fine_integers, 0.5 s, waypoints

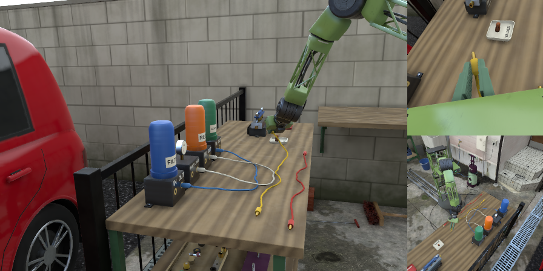R 1005 -397 101, 54 -61 -58, -75 -66 0, 14. Base. Camera 448 1115 492, 51 -82 -24, -85 -52 -3
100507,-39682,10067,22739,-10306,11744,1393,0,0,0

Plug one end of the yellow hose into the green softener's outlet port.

108000,-30901,9508,26826,-3189,13788,0,-23,-4,0
